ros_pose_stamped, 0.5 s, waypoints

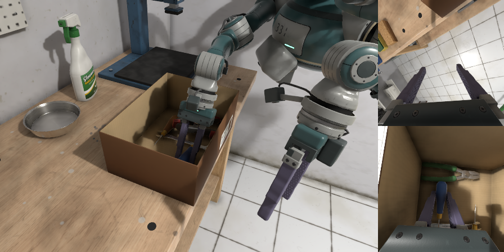R 461 122 914, 33 28 -90, 70 -71 4, 26. L 396 359 1023, 31 13 -94, -86 -38 -34, 80. Camera 638 529 1368, -32 -72 -62, -93 37 5
right_pose: {position: {x: 0.4614, y: 0.1218, z: 0.9145}, orientation: {x: -0.901, y: -0.374, z: -0.210, w: 0.068}}
right_gripper: {position: 0.0263}
left_pose: {position: {x: 0.3958, y: 0.3587, z: 1.0233}, orientation: {x: -0.824, y: 0.539, z: -0.096, w: 0.143}}
left_gripper: {position: 0.0800}

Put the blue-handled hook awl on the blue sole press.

right_pose: {position: {x: 0.4510, y: 0.0559, z: 1.0558}, orientation: {x: -0.909, y: -0.354, z: -0.211, w: 0.063}}
right_gripper: {position: 0.0000}
left_pose: {position: {x: 0.3960, y: 0.3587, z: 1.0233}, orientation: {x: -0.824, y: 0.539, z: -0.096, w: 0.143}}
